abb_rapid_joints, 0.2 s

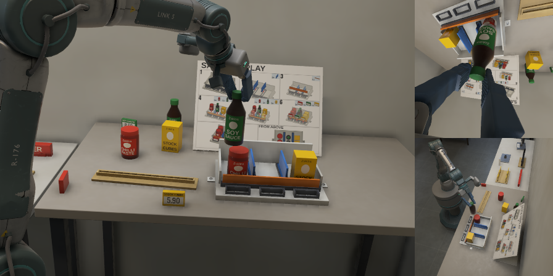R joints 73 9 91 12 42 -18, 244 -595 273, 31 -55 -77, 88 48 1, 27. Torso joints 22. Base. Camera -615 10 581, 78 -49 -38, -51 -86 5
MoveAbsJ [73.4,8.6,91.5,12.1,41.7,-17.9], vmax, fine, tool0;
g_MoveTo 26.7;
Set_torso [21.9];
Set_base [0.0,0.0,0.0];

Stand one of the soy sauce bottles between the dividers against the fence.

MoveAbsJ [78.2,16.1,82.1,21.2,46.5,-33.3], vmax, fine, tool0;
g_MoveTo 17.0;
Set_base [0.1,-0.2,0.0];
